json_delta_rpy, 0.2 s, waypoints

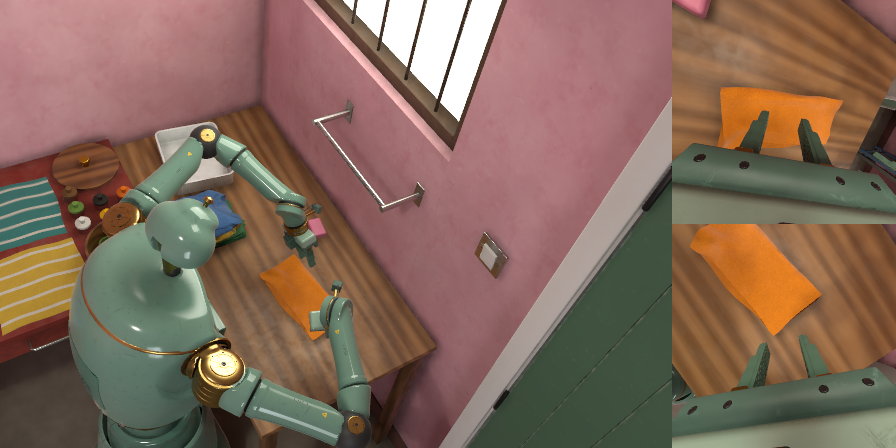R 471 -163 121, 18 31 -93, 89 -45 3, 42. L 550 58 118, 16 -29 -94, 0 -96 29, 42. Base. Camera -169 -821 1672, 43 47 -77, 82 -56 12

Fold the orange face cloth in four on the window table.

{"right": {"position": {"x": -1.9, "y": 2.2, "z": 1.5}, "rotation": {"roll": -3.2, "pitch": -3.8, "yaw": 8.1}}, "left": {"position": {"x": 13.2, "y": -13.2, "z": 1.5}, "rotation": {"roll": -1.3, "pitch": -0.2, "yaw": 0.0}}}
